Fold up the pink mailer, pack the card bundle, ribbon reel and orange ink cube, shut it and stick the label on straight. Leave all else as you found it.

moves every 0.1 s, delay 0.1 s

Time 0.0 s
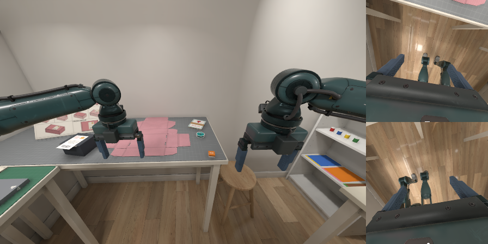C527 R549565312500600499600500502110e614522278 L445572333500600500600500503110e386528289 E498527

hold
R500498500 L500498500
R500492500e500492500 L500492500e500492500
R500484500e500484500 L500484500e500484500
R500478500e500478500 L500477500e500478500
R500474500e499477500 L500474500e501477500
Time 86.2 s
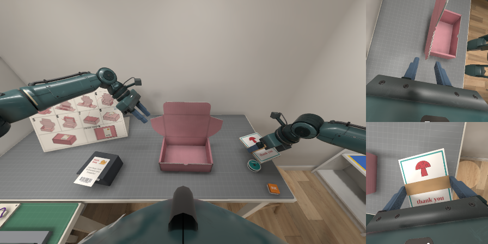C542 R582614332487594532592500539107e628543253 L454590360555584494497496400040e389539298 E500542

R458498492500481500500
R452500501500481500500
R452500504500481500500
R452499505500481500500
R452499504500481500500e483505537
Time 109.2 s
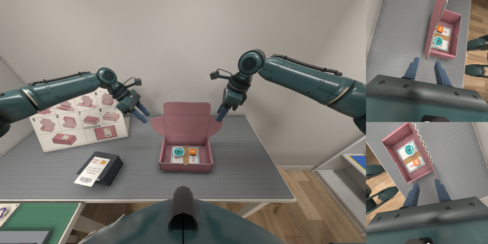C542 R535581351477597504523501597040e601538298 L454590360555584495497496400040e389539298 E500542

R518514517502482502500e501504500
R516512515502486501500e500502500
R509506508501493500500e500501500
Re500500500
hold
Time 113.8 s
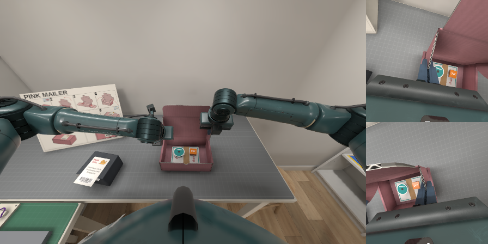C542 R526599343502593536600501492002e596547301 L473601345499577564600500501002e399543305 E500542

R500512488519500499500e506510494 L500511489517500499500
R500513488519499499500e504513495 L500512490517500499500
R501514489519499499500 L500512491517501499500
R501515490519498498500 L499513492517502499500
R501515491519498498500 L499513493517502499500e507520498
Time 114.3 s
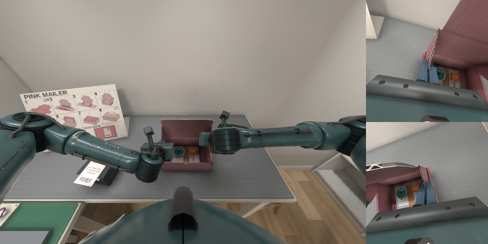C542 R526605337503573568600502493002e598554298 L472608340501548588600500500002e403556305 E500542

R501514493517499498500 L500512494516502499500
R501510496511499499500 L500507496510501499500
L501503498503501499500
hold
hold
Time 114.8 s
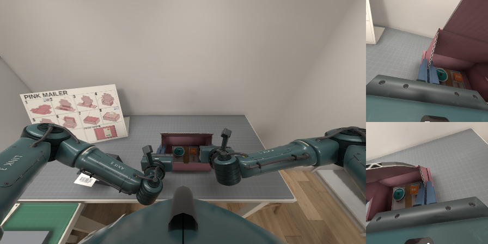C542 R526609334503561579600502495002e598560297 L472611338501533594600500498002e406562305 E500542

R501501501500500499513
hold
hold
hold
R499498495495500500500 L499500500
R499494486488500501500
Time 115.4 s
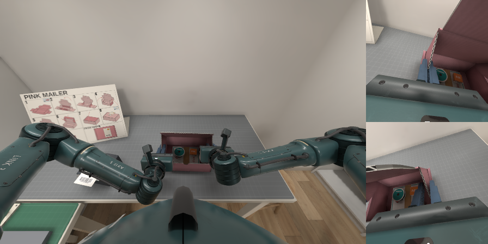C542 R526609334503561579600501495015e597559297 L472611338502534594600500497002e405562304 E500542

R499490480483500501500
R500489478480500500500e502483503
R503485485483496499500
R509478497489490498500
R515475504494485498500
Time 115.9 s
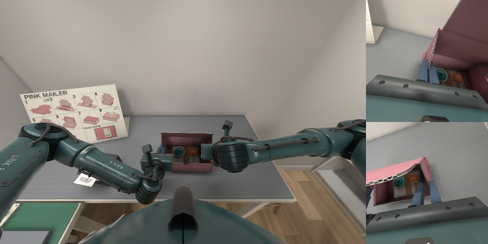C542 R527603326500581558600500499015e602550295 L472611338503534594600500497002e405562304 E500542

R516474505496482497500
R514474504496481497503
R511473504496481497500
R507474506496481497506
R503475508496480497500
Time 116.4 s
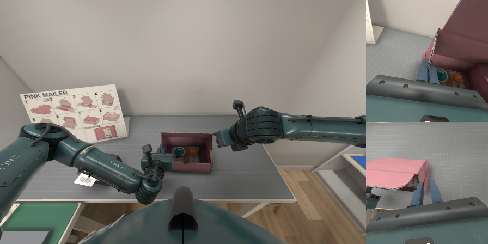C542 R533590328488586550596497528018e613541286 L472611338502534594600500497002e405562304 E500542

R499478513496480497504
R497483519496481497500
R494488523497481496504
R492492525497481497500e489492513
R486494522496480497504
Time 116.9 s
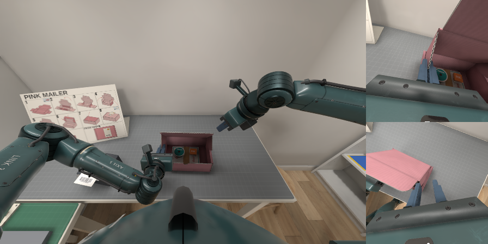C542 R533579337476590536578495563030e612535286 L472611338502534594600500498002e405562304 E500542

R480496516496481497500
R474499509497481496504
R471501503497481496500
R469501499497481497503
R469501497496481497500
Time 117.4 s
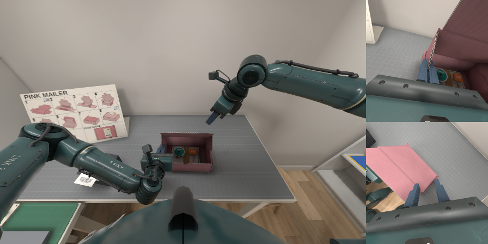C542 R520579343471594520551497586041e600534298 L472611338502534594600500498002e405562304 E500542

R469501497496481497504
R470501497496481497500
R470501497497481497504
R470501496497481497500e467497516
R466501497497484498506e464495515
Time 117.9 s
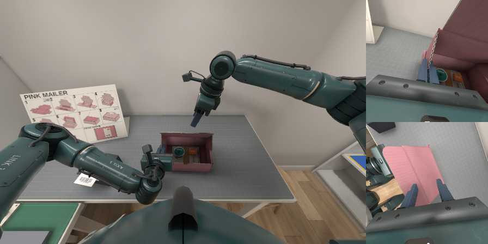C542 R506579342472596505522501598049e588534306 L472611338502534594600500498002e405562304 E500542

R459501498498489498500
R464501499499495499500
R481500499
hold
hold
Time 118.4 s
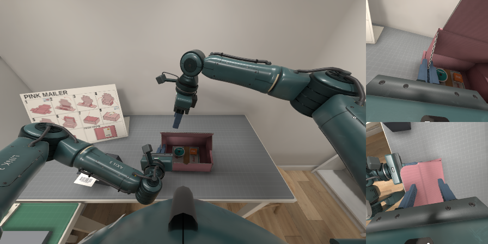C542 R490579341474597497504505600055e572533312 L472611338503534594600499497002e405562304 E500542

hold
R500507493499499500500
R501514485498499500506
R501519483
R500519485499500501510
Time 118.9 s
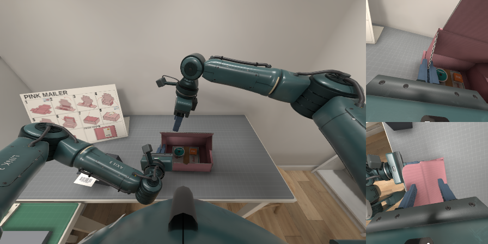C542 R490583337474596496504506600060e573535312 L472611338503534594600500497002e405562304 E500542

R500523490
R500527494
R501528500
R502527504501500498488
R502523507505500496500e496502501
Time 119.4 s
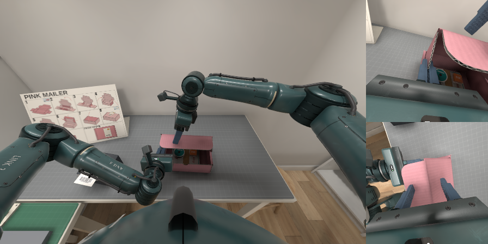C542 R490592334473596495504507600067e575540312 L472611338503533594600499497002e405562304 E500542

R503518508509500494483
R502511508514500495500
R502509507516500496500 L500500499500500499511
R502506505511500498500 L498500500
L496501498
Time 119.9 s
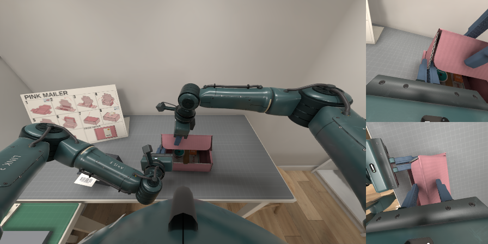C542 R490600337480597513504487599045e573540312 L472611339503534594600499497012e405562304 E500542

R501502503501500500497 L495504490
R501502502500500500496 L497508481e498514494
L498508480e497520490
R500502500501500500500 L497507484e493520487
R500505498505500500500 L491504491e486513485
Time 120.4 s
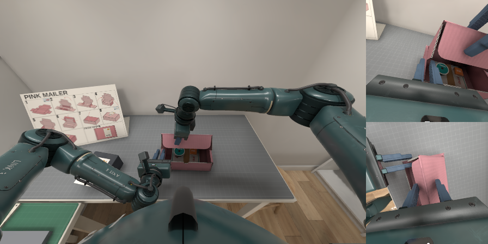C542 R490600337480597515504485599042e574540312 L470614332503534594600499497013e403566302 E500542

R500509495509500500500 L484501498499500500500e481502486
R500511494511500499500 L475499504495500500500e472487486
R501511494511500499503 L468499509491500501500e465474485
R501512495511500499500 L463499514486500501500e461464482
R501512495512500499500 L464498516484500501500
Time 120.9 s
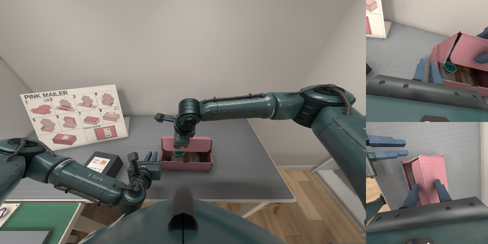C542 R490604334480593531504469595046e575541312 L458615332502543590600500497013e387560292 E500542

R500512495512500499497 L478498511489500500500
R500511496511500500500 L492499504495500500500
R500507497507500500500
hold
hold
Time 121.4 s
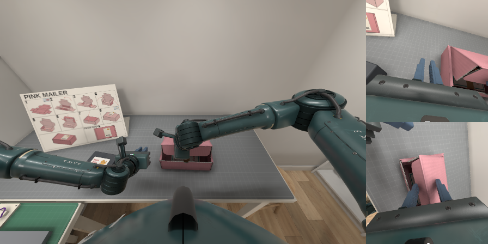C542 R490608332481586547503453588044e573543312 L450613336502555584600499498013e381554288 E500542

R500501500
hold
hold
R500505499504500500500
R500510497508500500500 L498500501500501501503
R500512497510500499500 L488498505500505505500
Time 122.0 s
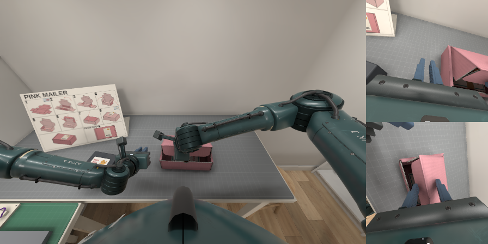C542 R490609332481583552503448585044e572545312 L450614336502554584600500497013e381554288 E500542

R500512497509500499503 L478496508500509510505
R500509497499500499500 L473496506500512513500
R500505496488501500500e502495500 L474497502500513515503e478487470
R500502496483501500500 L475497499500513515500
R500502496481501500503 L474497498500513515500
